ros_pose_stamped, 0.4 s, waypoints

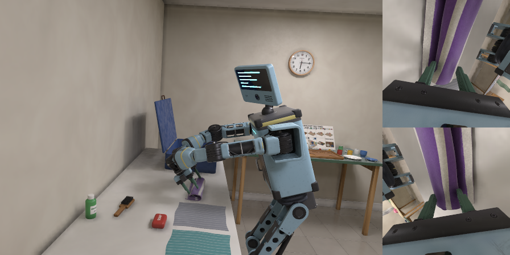R 479 -97 46, -60 -1 -80, 80 1 -60, 50. L 482 83 46, -61 -1 -80, -79 -2 61, 50. Base. Camera 386 1621 662, 8 -98 -16, -99 -9 6
right_pose: {position: {x: 0.4788, y: -0.0966, z: 0.0462}, orientation: {x: -0.665, y: -0.678, z: 0.226, w: 0.219}}
right_gripper: {position: 0.0495}
left_pose: {position: {x: 0.4823, y: 0.0827, z: 0.0455}, orientation: {x: 0.677, y: -0.663, z: -0.224, w: 0.229}}
left_gripper: {position: 0.0497}
base: {forward: 0.0000, left: 0.0000, turn_left: 0.000}

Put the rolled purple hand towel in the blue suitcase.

right_pose: {position: {x: 0.5091, y: -0.0968, z: 0.0659}, orientation: {x: -0.697, y: -0.705, z: 0.092, w: 0.087}}
left_pose: {position: {x: 0.5123, y: 0.0825, z: 0.0647}, orientation: {x: 0.709, y: -0.692, z: -0.090, w: 0.096}}
base: {forward: -0.0001, left: 0.0000, turn_left: 0.000}
